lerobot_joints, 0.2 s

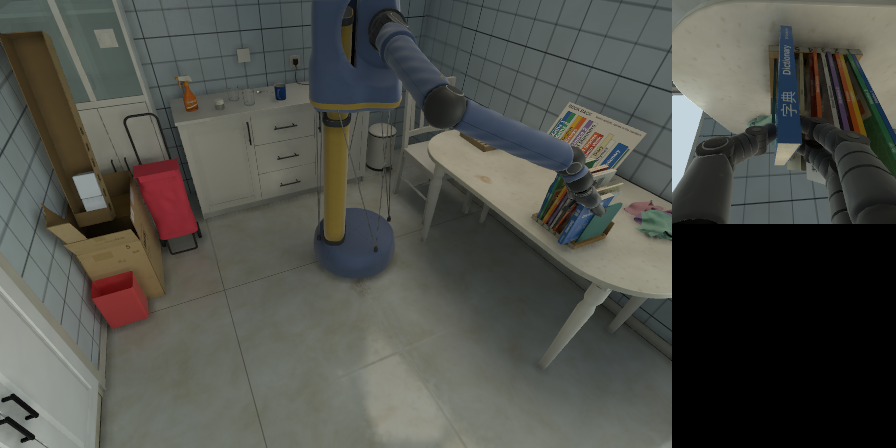R joints 60 80 -79 80 -28 21 -17, 828 -717 965, 63 39 -67, -44 89 10, 14, tips 0 -19 176, 15 18 177, -15 17 178. Torso joints 817. Base. Camera -89 -1807 1754, -2 77 -64, 100 3 1
{"j1.pos": 59.7, "j2.pos": 79.7, "j3.pos": -78.7, "j4.pos": 80.3, "j5.pos": -27.9, "j6.pos": 21.4, "j7.pos": -16.7, "grip.pos": 9, "thumb_x.pos": 0.0, "thumb_y.pos": -18.8, "thumb_z.pos": 176.0, "index_x.pos": 15.2, "index_y.pos": 17.7, "index_z.pos": 177.5, "middle_x.pos": -15.2, "middle_y.pos": 17.4, "middle_z.pos": 178.4, "t1.pos": 817.1, "forward.pos": 0.0, "left.pos": 0.0, "turn_left.pos": 0.0}

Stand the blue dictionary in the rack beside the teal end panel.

{"j1.pos": 58.9, "j2.pos": 79.4, "j3.pos": -78.8, "j4.pos": 80.0, "j5.pos": -26.7, "j6.pos": 21.4, "j7.pos": -16.6, "grip.pos": 0, "thumb_x.pos": 0.0, "thumb_y.pos": 1.4, "thumb_z.pos": 166.6, "index_x.pos": 15.2, "index_y.pos": 2.5, "index_z.pos": 172.1, "middle_x.pos": -15.2, "middle_y.pos": -2.4, "middle_z.pos": 169.6, "t1.pos": 817.3, "forward.pos": -0.1, "left.pos": 0.0, "turn_left.pos": 0.0}
